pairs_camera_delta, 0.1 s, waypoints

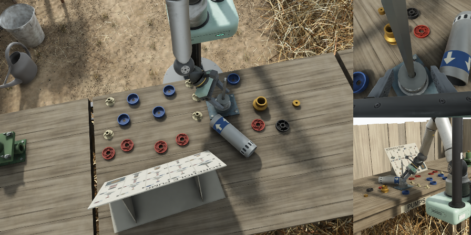R 186 -76 1205, 71 52 47, -35 85 -40, 70. Base. Camera 1124, -8 -45 -89

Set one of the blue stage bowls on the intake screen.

position x=-17 y=-11 z=+1 rotation rx=+0.1 ry=+0.0 rz=+0.0 | base forward=+0 left=+0 turn_left=+0.0
